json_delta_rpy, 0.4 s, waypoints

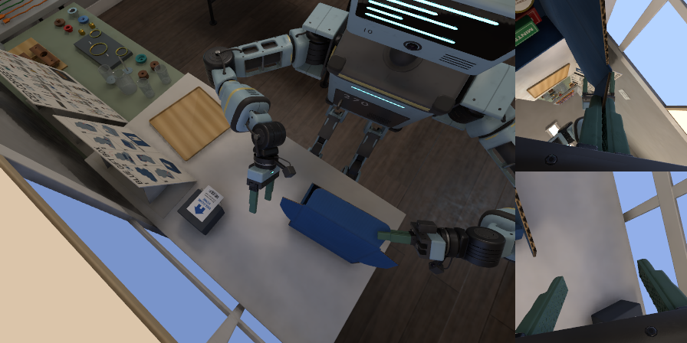R 609 -161 205, 64 25 -73, 77 -13 62, 80. L 542 166 259, 32 -90 -29, 63 -2 77, 2. Base. Camera 789 -59 915, -34 -21 -92, -50 87 -1

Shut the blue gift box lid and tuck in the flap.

{"right": {"position": {"x": 0.1, "y": -0.2, "z": -0.1}}, "left": {"position": {"x": -9.2, "y": 0.9, "z": -20.5}, "rotation": {"roll": -1.7, "pitch": -35.4, "yaw": 0.6}, "grip": 0.00}}
